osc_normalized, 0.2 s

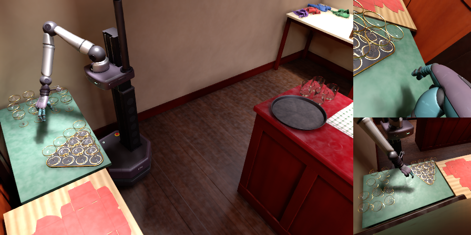R 476 -92 186, 1 1 -100, 83 55 1, 96, tips 15 -12 123, 24 106 124, 6 106 125, -10 40 66, -21 39 60. Base. Camera 893 1605 1483, -53 -53 -66, -71 70 0

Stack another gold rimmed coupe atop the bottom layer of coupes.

[-0.147, -0.270, -0.010, -0.007, 0.005, -0.130, -1.00, 0.000, 0.000, 0.000, 0.000, 0.000, 0.000, 0.000, 0.000, 0.000, 0.000, 0.000, 0.000, 0.000, 0.000, 0.000, 0.000, 0.000, 0.000]
